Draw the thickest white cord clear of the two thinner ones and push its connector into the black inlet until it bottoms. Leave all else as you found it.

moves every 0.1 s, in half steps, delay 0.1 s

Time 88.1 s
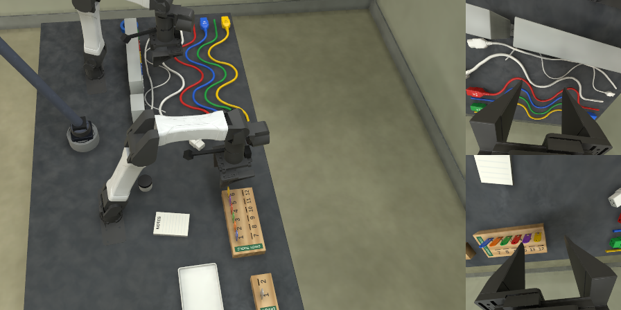C557 R513819435501600501477499597075 L454809545501600499477501597075

hold
R498500506500494500500 L499498508499500491500
R496502513500482500500 L499496521496500475500
R490506530498462499500 L494490549496500467500
R483508551498436499500 L493484578498502468500
R479512569496410499500 L492476605506504470500
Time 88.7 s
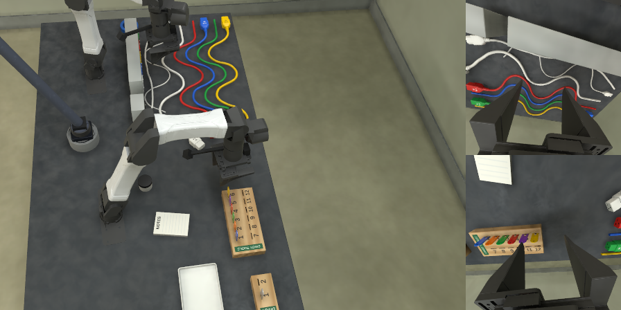C557 R512819438500600501468499595075 L452808549509600498474504597075

R477512581496390499500 L489470625511508472500
R476514585497378497500 L482468633517510476500
R476516589496372499500 L477470636520512484500
R476516589494370498500 L479476618520514490500
R480516590495368496500 L484480592516514495500
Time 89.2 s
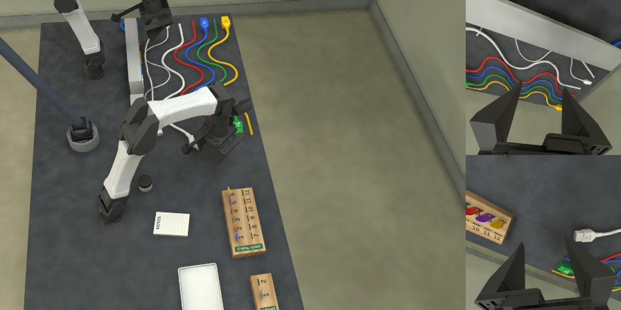C557 R505821454500600500418500557075 L448803573524597506471502596075

R480516590494366498500 L490484562
R481516593494366498500
R483518594494366498500 L499494516
R483518595494368498500
R487524588496376499500
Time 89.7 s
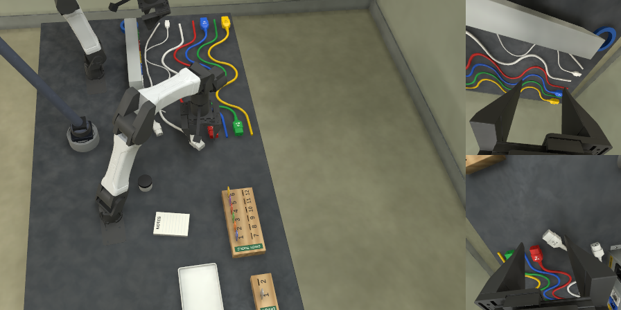C557 R499824472501600497402500482075 L447800583526596510475496597075

R492534575496392499500
R499542554497416497500
R505544535497442497500
R509536522499464496500
hold
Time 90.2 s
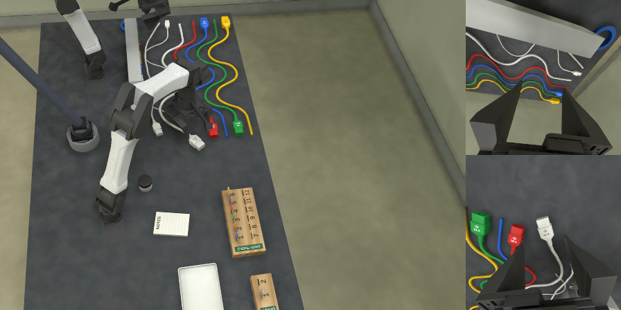C557 R495831483502600495425498434075 L447800583526596510476496597075

hold
hold
R507504504501496498494
R498514499502496501500
R490526499501498503491
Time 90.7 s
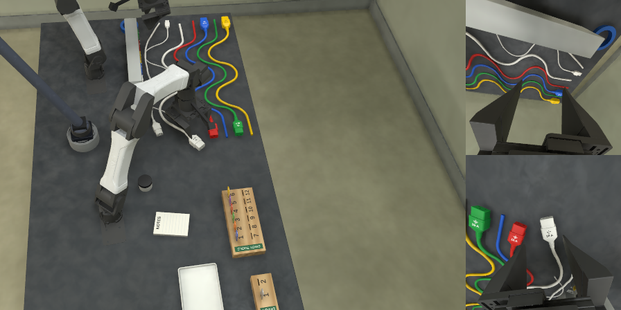C557 R496832485503600496429500429069 L447800583526596510476496597075

R480544497503498505500
R476552502506500506500
R480556508508500507500
R489554513
R499546516
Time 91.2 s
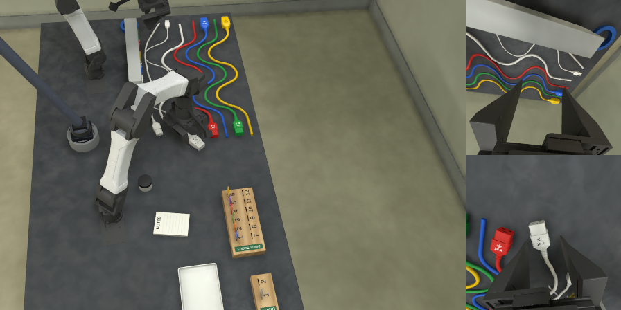C557 R492841482499600494430495429060 L447800583526596510476496597075

R503538516
R504526514
R504516512
hold
R502506507503502499491
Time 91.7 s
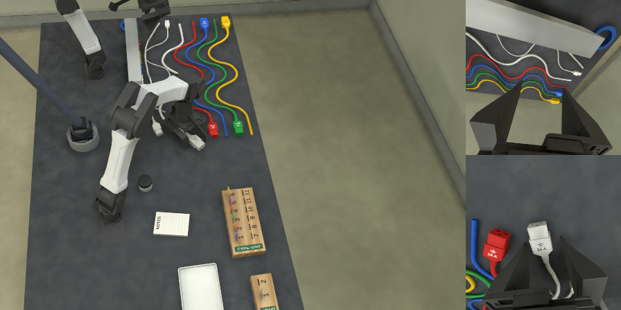C557 R492846483499600497430497429060 L447800583526596510476496597075

hold
R499504504502502501500
hold
R497504501502502501460
R497504501501500503460
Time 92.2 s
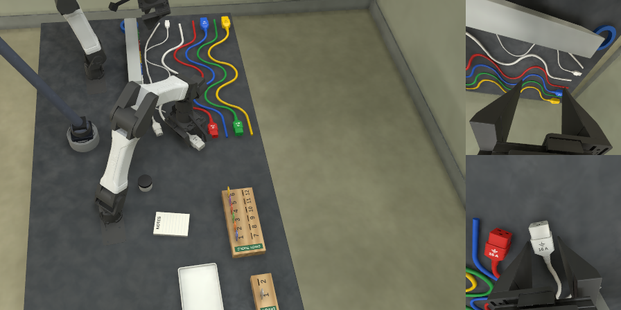C557 R493846484499600498430498429041 L447800583526596510476496597075

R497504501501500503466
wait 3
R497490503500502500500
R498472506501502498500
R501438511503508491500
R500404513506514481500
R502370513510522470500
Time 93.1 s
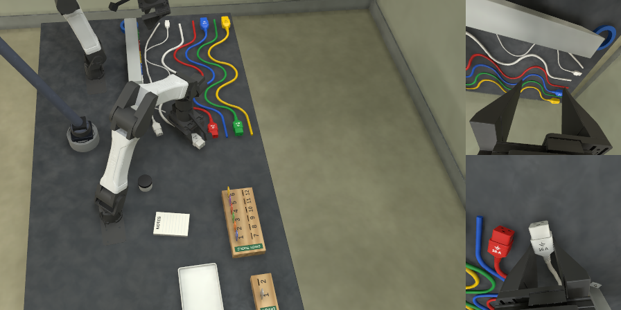C557 R493844485500600499429500429033 L447800583526596510476496597075

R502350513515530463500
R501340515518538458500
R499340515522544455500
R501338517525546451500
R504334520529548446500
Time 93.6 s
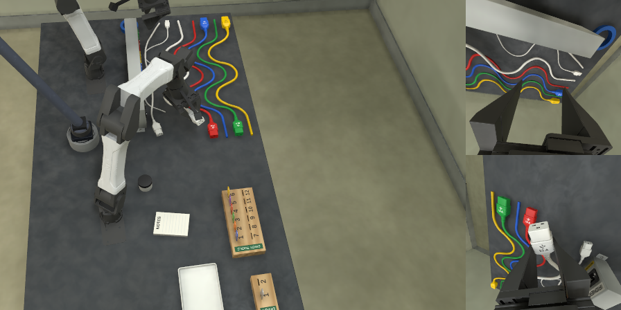C557 R493818492522597511424524440033 L447800583526596510476496597075

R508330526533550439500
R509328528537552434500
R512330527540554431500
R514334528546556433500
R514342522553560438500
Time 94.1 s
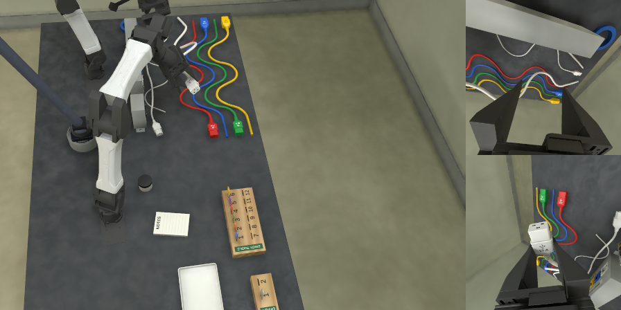C557 R492787500555580523427560467033 L447800583526596510476496597075

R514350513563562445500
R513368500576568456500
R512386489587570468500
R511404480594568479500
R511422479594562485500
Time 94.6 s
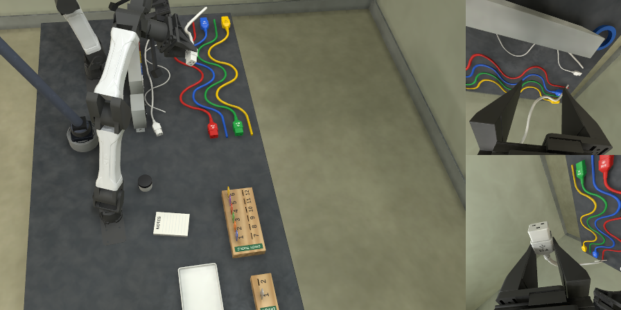C557 R493761506582550526445582515033 L447800583526596510476496597075

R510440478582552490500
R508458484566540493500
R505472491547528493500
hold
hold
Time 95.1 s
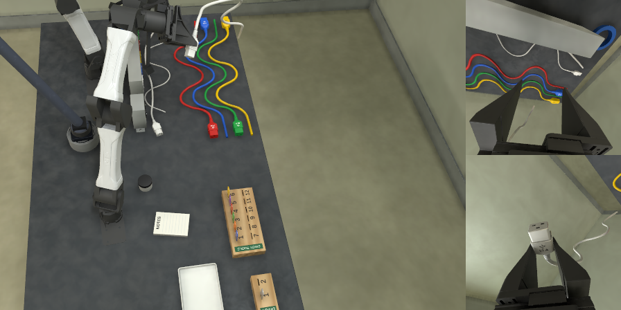C557 R494751503591536521459569559033 L447800583526596510476496597075

hold
R506482500516508495500
R504482499
hold
hold
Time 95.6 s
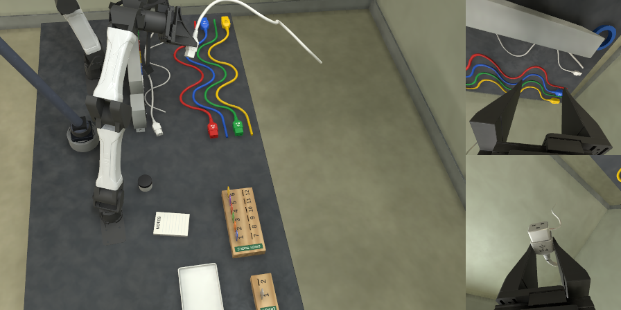C557 R494751503592535520461565565033 L447800583526596510476496597075

hold
hold
hold
hold
hold
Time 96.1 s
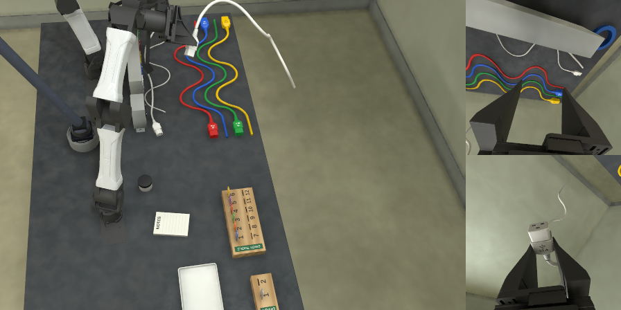C557 R494750503592534521461564566033 L447800583526596510476496597075

hold
hold
hold
hold
hold
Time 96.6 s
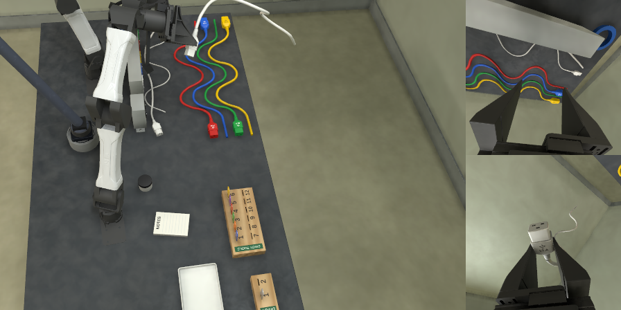C557 R494750503592534521461564566033 L447800583526596510476496597075

hold
hold
hold
hold
hold
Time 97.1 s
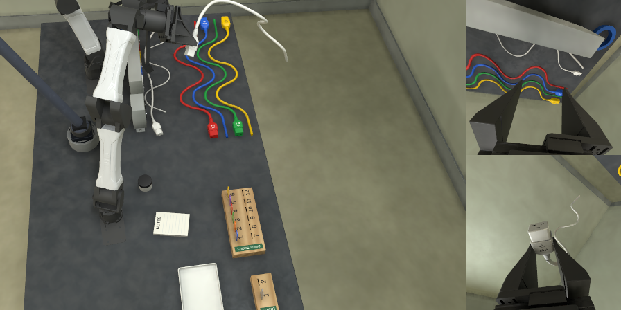C557 R494750503592534521461564566033 L447800583526596510476496597075

hold
hold
hold
hold
hold
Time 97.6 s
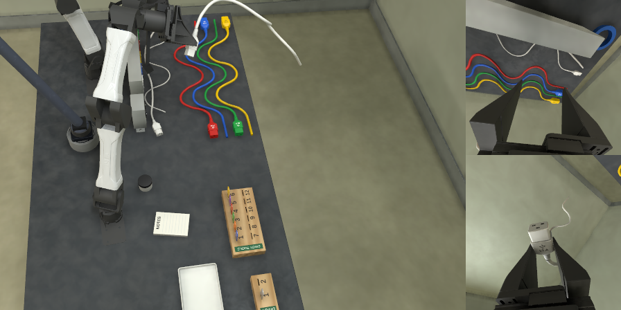C557 R494750503592534521461564566033 L447800583526596510476496597075

hold
hold
hold
hold
hold
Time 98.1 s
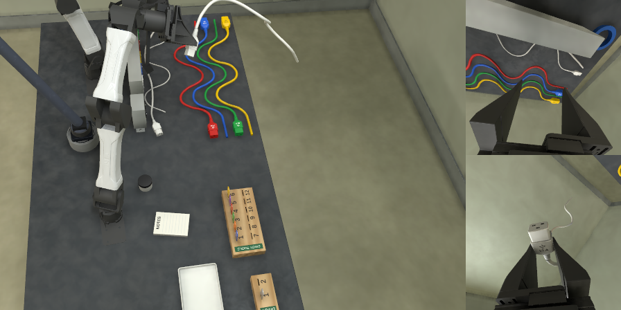C557 R494750503592534521461564566033 L447800583526596510476496597075

hold
hold
hold
hold
hold
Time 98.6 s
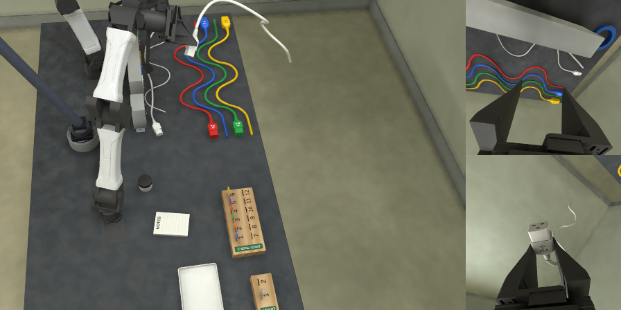C557 R494750503592534521461564566033 L447800583526596510476496597075

hold
hold
hold
hold
hold
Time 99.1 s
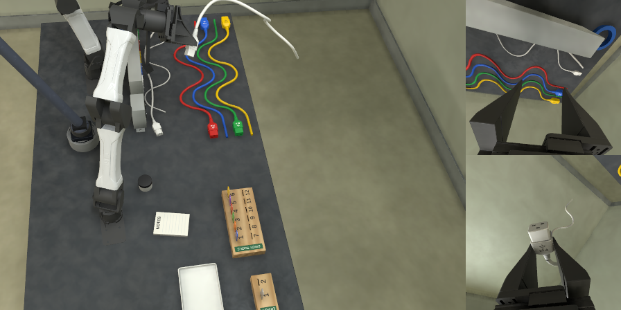C557 R494750503592534521461564566033 L447800583526596510476496597075

hold
hold
hold
hold
hold
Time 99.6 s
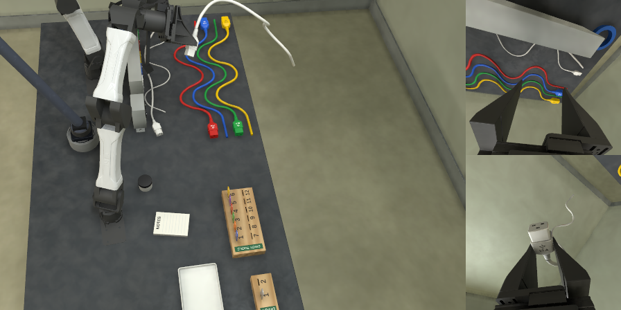C557 R494750503592534521461564566033 L447800583526596510476496597075

hold
hold
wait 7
R505494497505504497500
R503498497507502504500
R501506496510498514500
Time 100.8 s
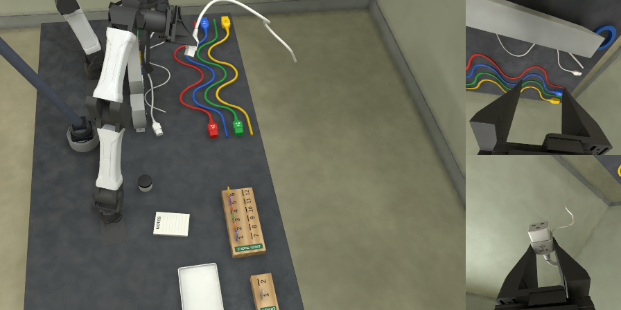C557 R494750503592534520461564566033 L447800583526596510476496597075

R497522497521488532500
R491544495529480552500
R487560496539472572500
R480564502551468587500
R473568512557466601500
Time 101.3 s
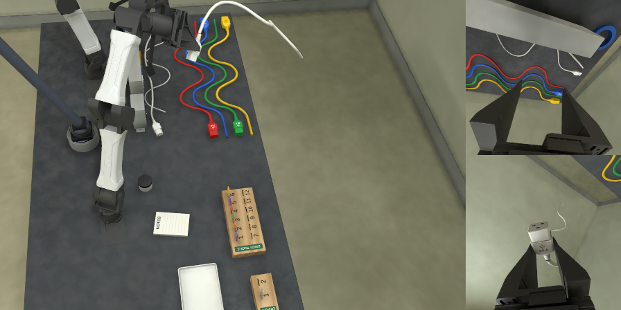C557 R496753500584547528449551570033 L447800583526596510476496597075

R463572521559466613500
R455566527559472619500
R446564528556480620500
R443558525549500611500
R444562521538524599500
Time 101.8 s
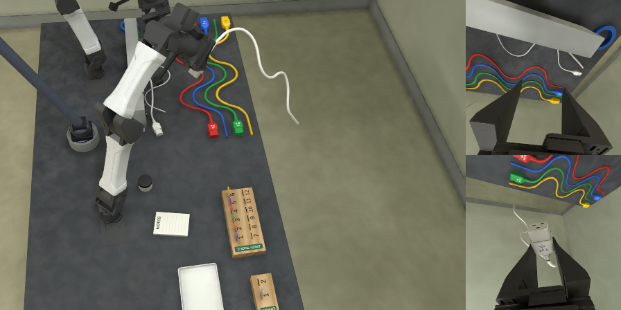C557 R497767497543574552429491570033 L447800583526596510476496597075

R452556518522556577500
R465550516507582553500
R483552518497600535500
R497562514488608523500
R505576510481598519500
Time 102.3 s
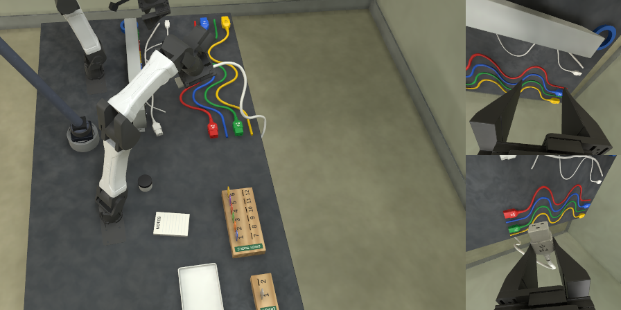C557 R486782498517584551464457583033 L447800583526596510476496597075

R506590515478582520500
R498608525477556530500
R490624537476534540500
R480634546473514544500
R471636549469502542500
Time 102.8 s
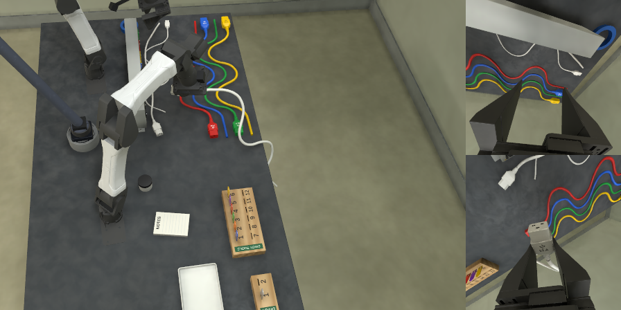C557 R483800500517595527509471595033 L447800583526596510476496597075

R463630549464492532500
R459622541461488521500
R462604525465488511500
R470586509469492504500
R479562499
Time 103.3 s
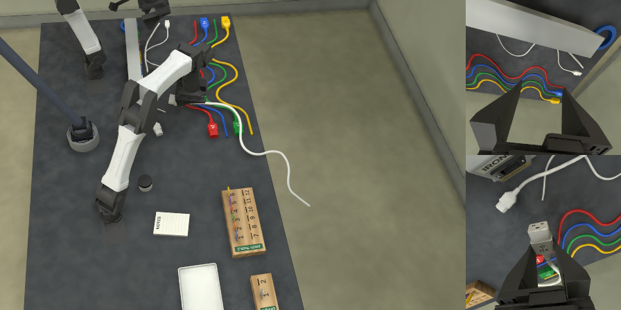C557 R478825510499600507508493599033 L447800583526596510476496597075

R489540496486498497500
hold
hold
R502508501
hold
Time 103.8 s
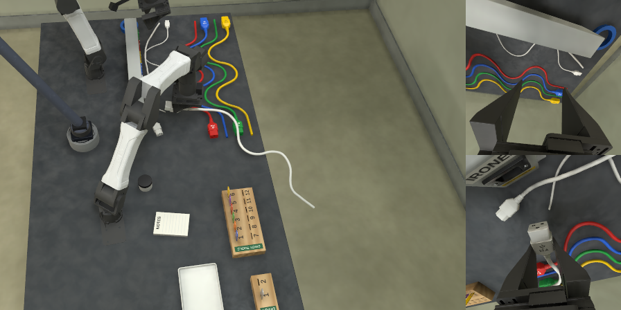C557 R475833510498600498505502600033 L447800583526596510476496597075

hold
hold
hold
hold
R491504503
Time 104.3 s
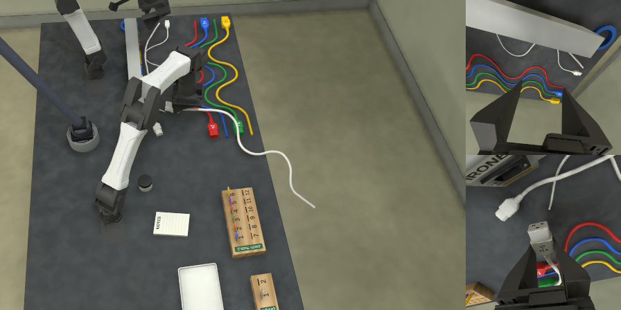C557 R475833510499600497505503600033 L447800583526596510476496597075

R478504503
R468502506
R466496507
R476494509
hold
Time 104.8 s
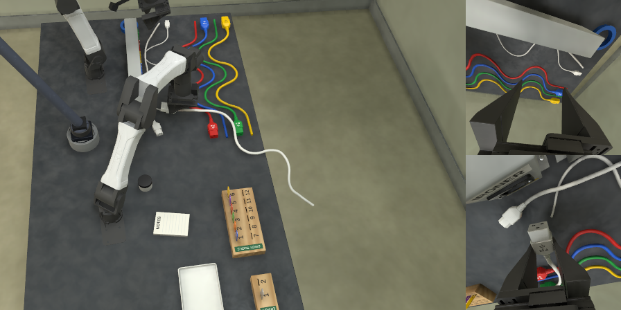C557 R471834510499600496504504600033 L447800583526596510476496597075

hold
R498496506
hold
hold
hold
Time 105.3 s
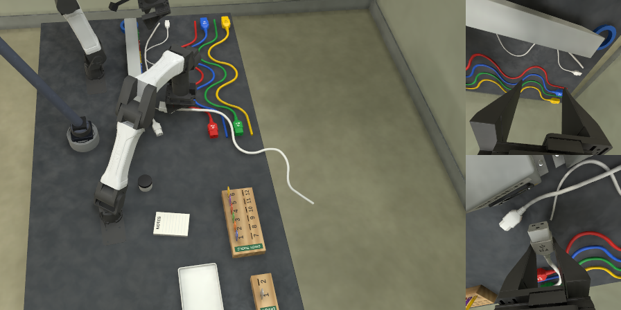C557 R470834511499600496505504600033 L447800583526596510476496597075

hold
hold
hold
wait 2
R493494502501496496500
R485492499503488491500
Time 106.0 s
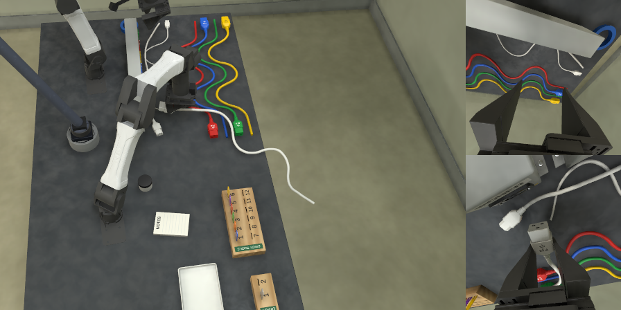C557 R470834511499600496505504600033 L447800583526596510476496597075

R477490494501476484500
R472488490501466477500
R471492492501464477500
R473494493501470479500
R480496496501478484500
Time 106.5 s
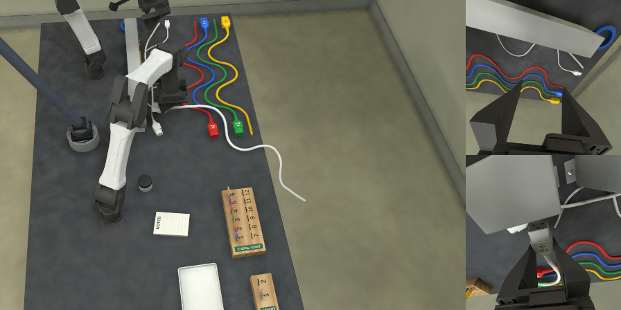C557 R463833509507600496491504599033 L447800583526596510476496597075

R486498497
hold
R499498502
R503496503503498497500
hold
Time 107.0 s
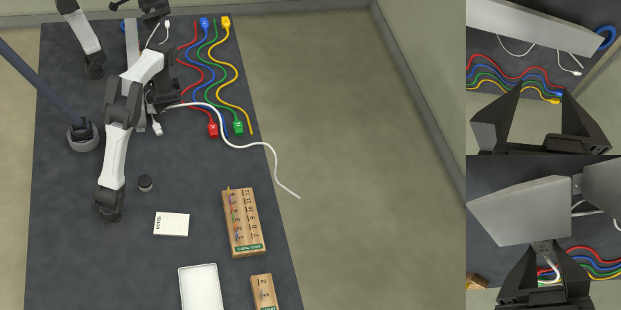C557 R460833508512599497484505599033 L447800583526596510476496597075

hold
R503498499503502499500
R499498496505506497500
R497498497
R494496500
R489496501504504501500
R484496499499504504500
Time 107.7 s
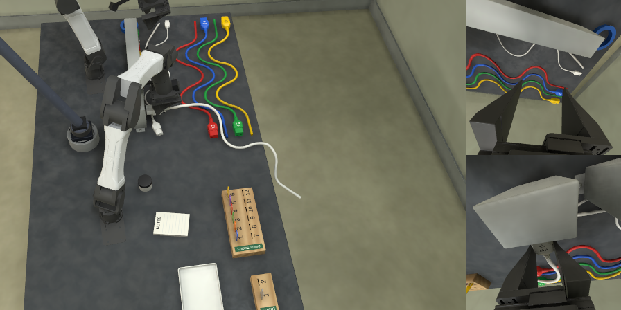C557 R460833507513599497486505599033 L447800583526596510476496597075

R482494496492502504500
R480494496488502504500
R477496492497502508500
R477498488509502511500
R479498489509502511500
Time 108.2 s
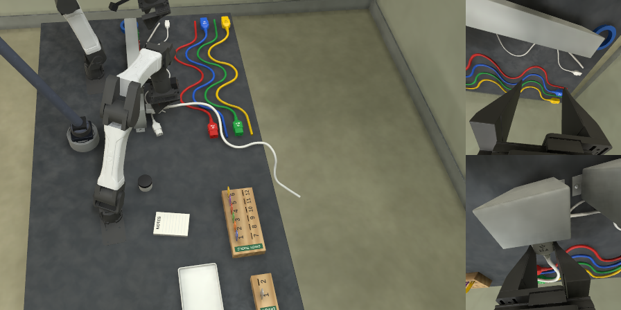C557 R459833507514599496486506599033 L447800583526596510476496597075

R477494492502502511500
R477496499498500512500
hold
hold
R477498494
